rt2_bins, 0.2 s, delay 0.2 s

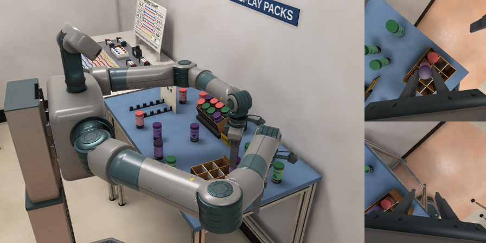R 565 -376 141, 0 0 -100, -63 -78 0, 66. L 586 -151 145, -1 0 -100, -58 -82 0, 41. Base. Camera 24 -1156 1025, 28 80 -53, 94 -33 0

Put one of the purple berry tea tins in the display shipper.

0 128 128 128 128 128 128 123 128 128 112 128 128 128 190 128 128 128
